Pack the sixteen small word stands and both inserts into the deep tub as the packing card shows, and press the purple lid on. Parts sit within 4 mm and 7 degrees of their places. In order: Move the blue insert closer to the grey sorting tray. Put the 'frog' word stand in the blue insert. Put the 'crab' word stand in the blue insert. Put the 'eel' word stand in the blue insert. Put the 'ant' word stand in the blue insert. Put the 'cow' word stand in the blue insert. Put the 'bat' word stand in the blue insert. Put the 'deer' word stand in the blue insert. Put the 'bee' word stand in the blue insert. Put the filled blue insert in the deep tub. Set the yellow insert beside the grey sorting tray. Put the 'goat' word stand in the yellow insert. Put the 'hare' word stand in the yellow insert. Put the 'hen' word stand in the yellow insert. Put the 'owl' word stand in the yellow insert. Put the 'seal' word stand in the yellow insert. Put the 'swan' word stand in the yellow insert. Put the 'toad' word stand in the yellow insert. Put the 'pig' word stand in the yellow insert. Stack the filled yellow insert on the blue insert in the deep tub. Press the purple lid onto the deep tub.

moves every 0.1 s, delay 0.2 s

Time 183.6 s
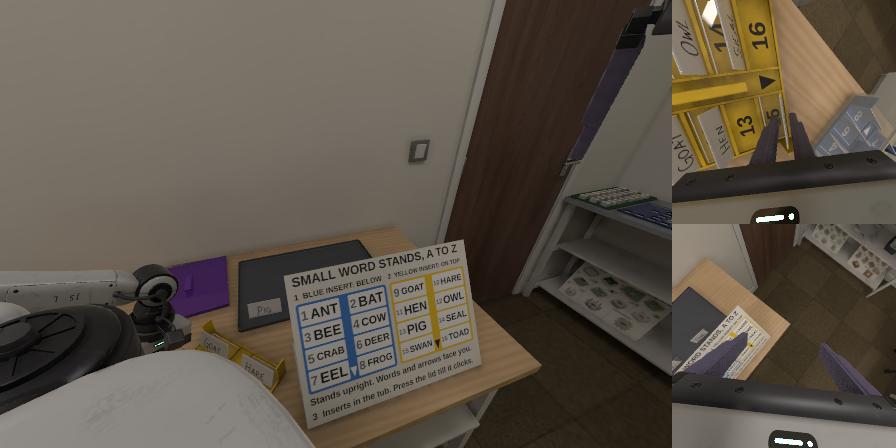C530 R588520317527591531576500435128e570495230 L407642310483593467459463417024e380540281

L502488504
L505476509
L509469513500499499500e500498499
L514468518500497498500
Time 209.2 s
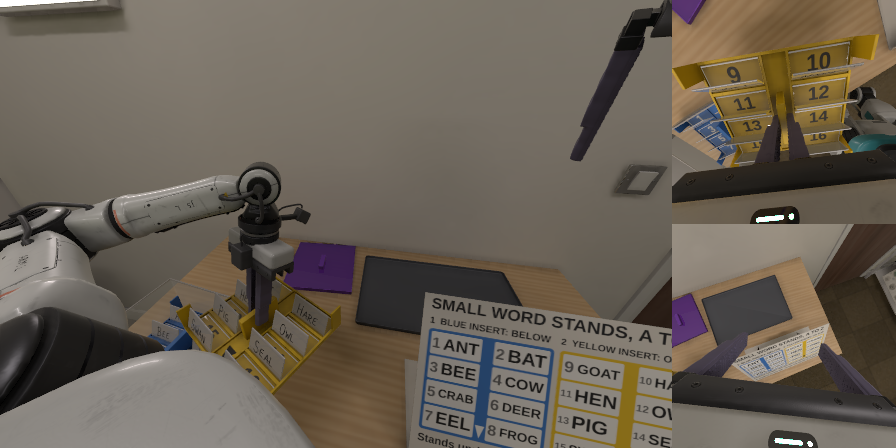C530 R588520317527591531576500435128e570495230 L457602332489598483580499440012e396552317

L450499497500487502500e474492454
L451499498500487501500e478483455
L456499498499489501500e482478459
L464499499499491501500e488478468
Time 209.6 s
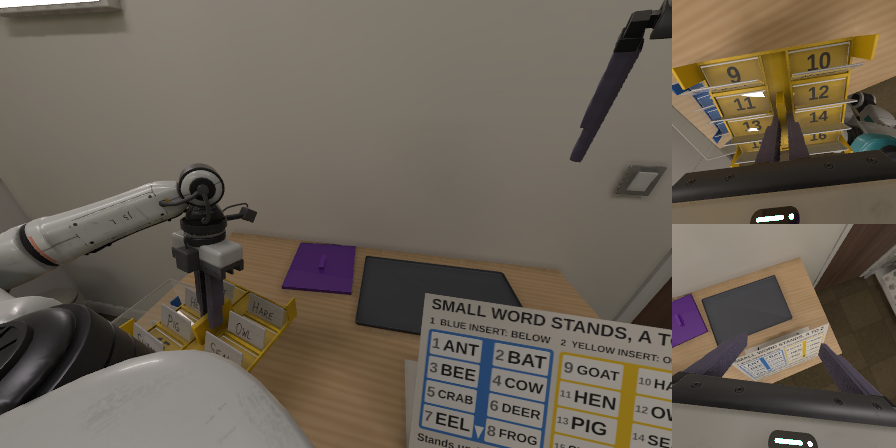C530 R588520317527591531576500435128e570495230 L435602330492598480590499457012e384550296

L476499499500493501500e494483479
L485498499500496501500e498490488
L493498500e499494495
hold
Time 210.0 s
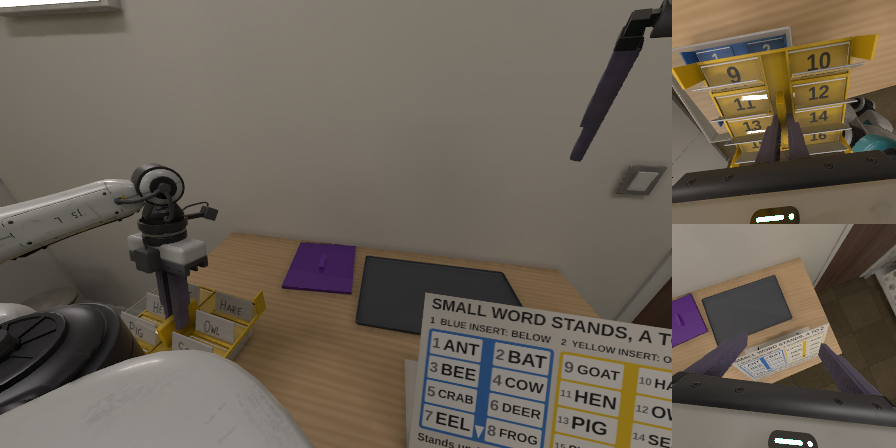C530 R588521317527591531576500435128e570495230 L423602329493597479594499467012e381544286

hold
hold
L496500503
L492500506e500491499
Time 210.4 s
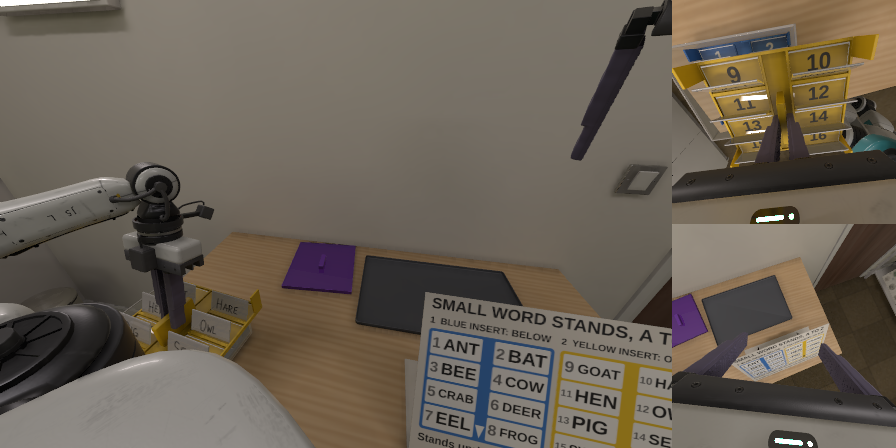C530 R588520317527591531576500435128e570495230 L422602329493597479594500467012e381542285

L487501510500499500500e500484498
L483501513e501484500
L481501514e501484500
L480502514501500501500e502483501
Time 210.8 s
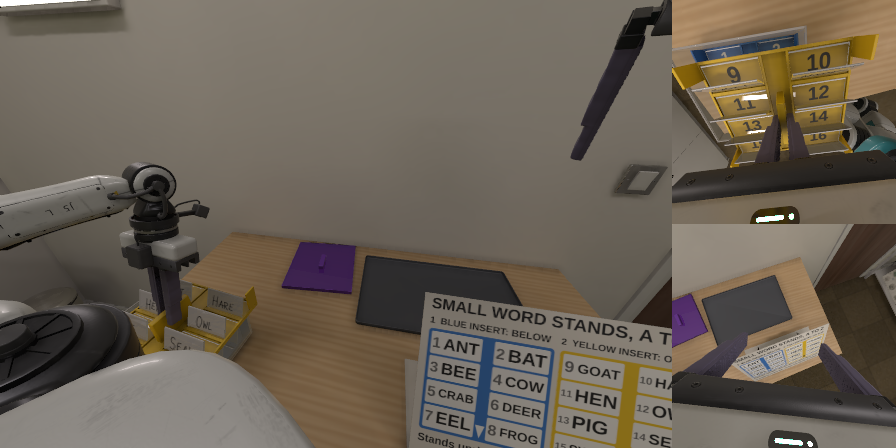C530 R588520317527591531576500435128e570495230 L418602333493597478595499467012e381539285

L480502514e503484503
L481502513
L485505511
L490509508
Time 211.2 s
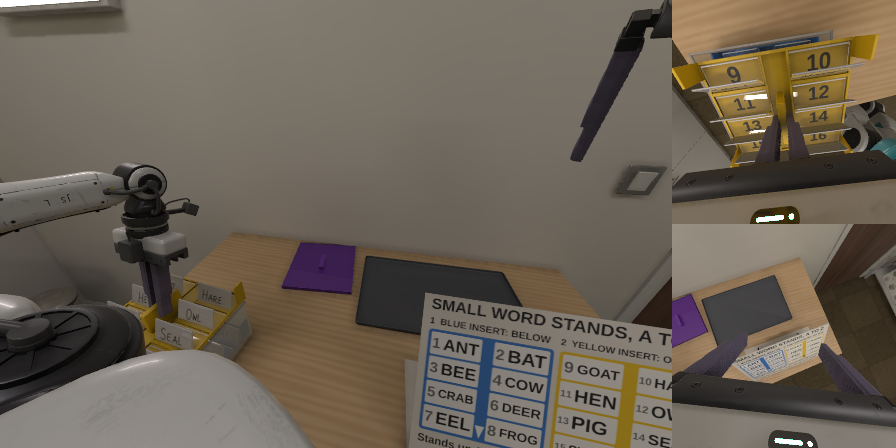C530 R588521317527591531576500435128e571495229 L409604339493597479595500468012e382532285

L495513504
L498516501
L500513500
L500508500
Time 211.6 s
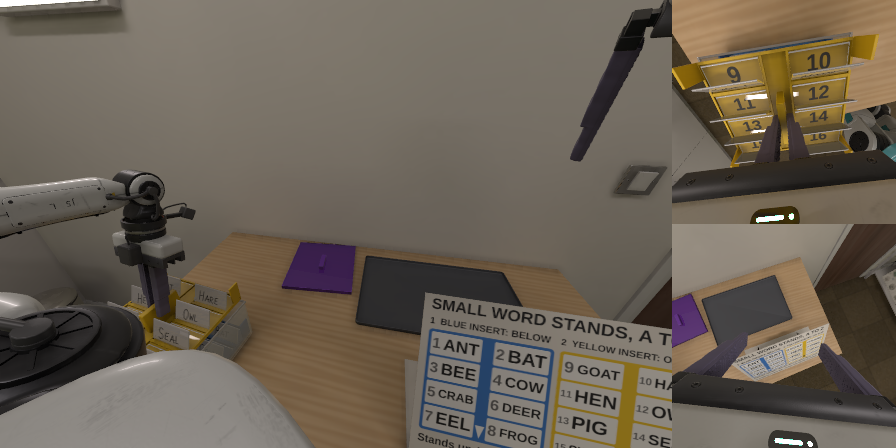C530 R588521317527591531576500435128e570495229 L405611342493598479595500468012e383532287

hold
hold
hold
hold
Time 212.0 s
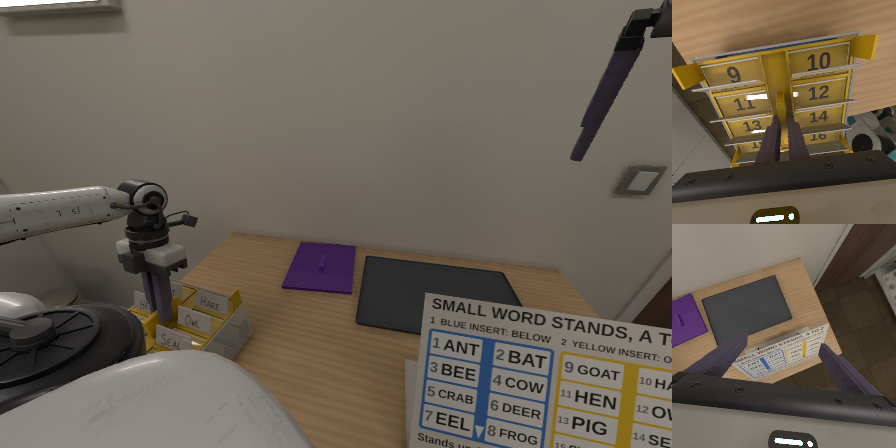C530 R588521317527591531576500435128e570495229 L405613342493598479595500468012e383532288

L501503500
L501509499
L500514499e500504502
L500518500e501507506
L500519500
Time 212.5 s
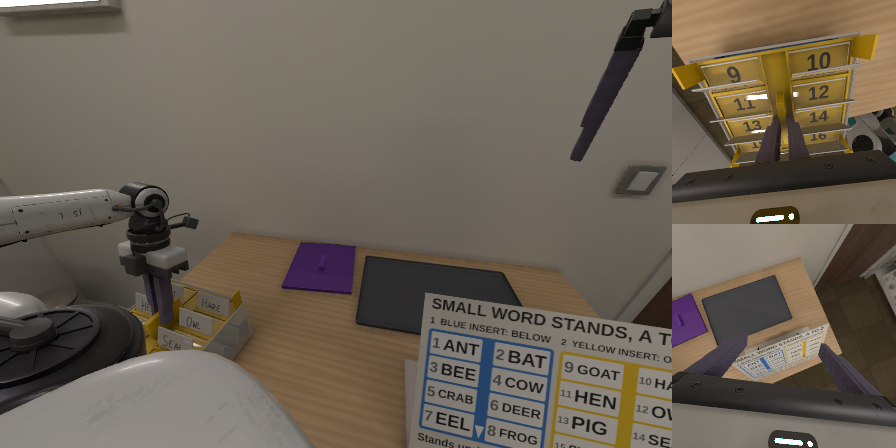C530 R588521317527591531576500435128e570495229 L405615342493598479595500468012e383532288

L501517500500500500500
L501512500
L500508500500500500515
L500503500500500500512
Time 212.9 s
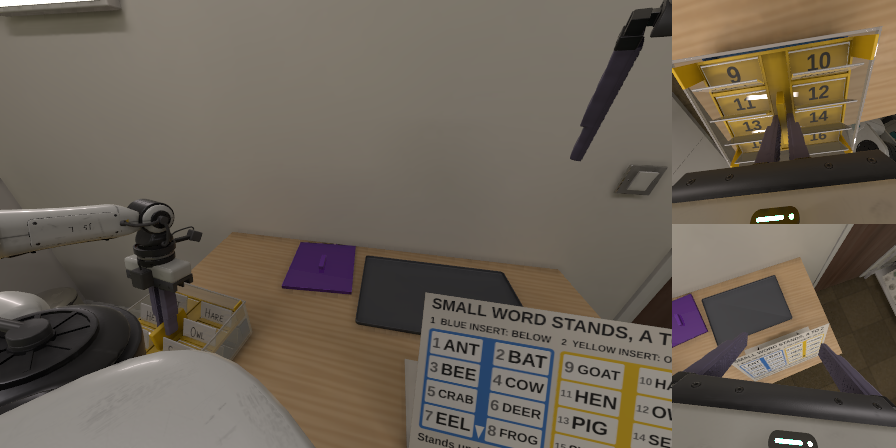C530 R588520317527591531576500435128e570495229 L405624342493597479595500468012e383534290

L500500500
hold
hold
hold
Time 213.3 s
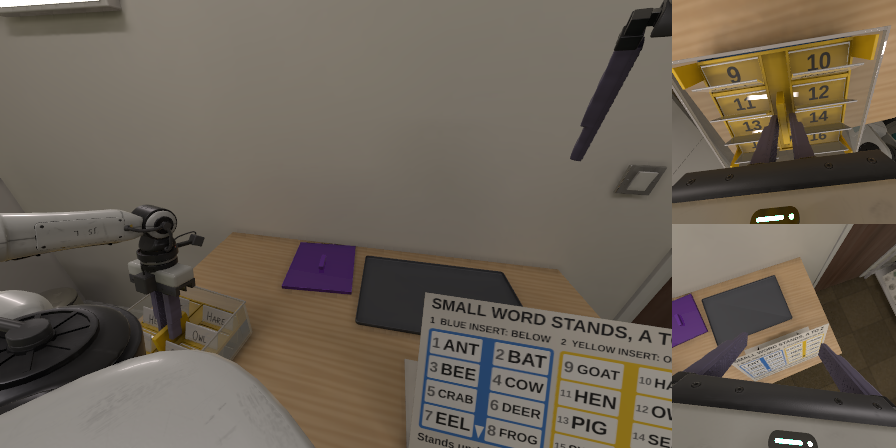C530 R588520317527591531576500435128e570495230 L405626342493597479595500468027e383535291

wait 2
L501487502
L502474506500500500512
L504468509e500499500
L509468513501499500500e501500504
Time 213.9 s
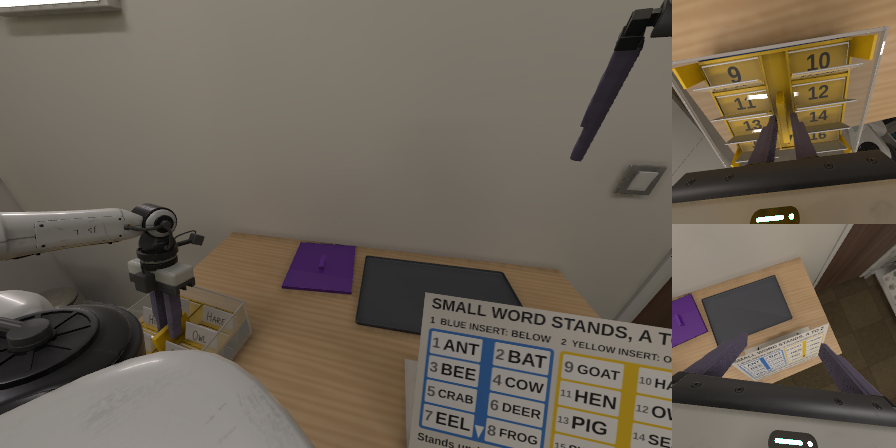C530 R588521317527591531576500435128e570495230 L405624342493597479595500468024e383534291

L521479524503499499500e505503517
L532493534505498499500e509507528
L538503538507497499500
L539508538508497499500
